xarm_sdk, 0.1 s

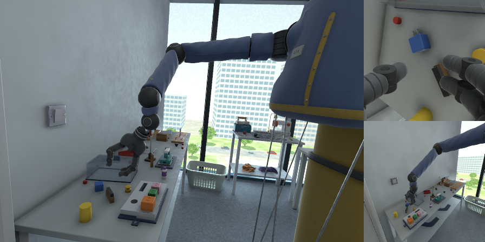R 853 -176 130, 53 -17 -83, -84 4 -54, 43, tips 0 -34 177, 15 32 178, -15 32 178. Base. Camera 700 582 464, -16 -98 -15, -99 15 7
arm.set_servo_cartesian([853.1, -175.6, 129.9, -146.9, -6.8, -97.3])
arm.set_gripper_position(242)
arm.move_thumb(0.0, -33.6, 176.9)
arm.move_index(15.2, 32.3, 178.2)
arm.move_middle(-15.2, 32.3, 178.4)
base.move(0.0, 0.0, 0.0)

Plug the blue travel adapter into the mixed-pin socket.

arm.set_servo_cartesian([867.3, -175.5, 125.7, -150.4, -15.3, -92.6])
arm.set_gripper_position(245)
arm.move_index(15.2, 33.0, 179.0)
arm.move_middle(-15.2, 32.2, 178.4)
base.move(0.1, 0.1, 0.0)
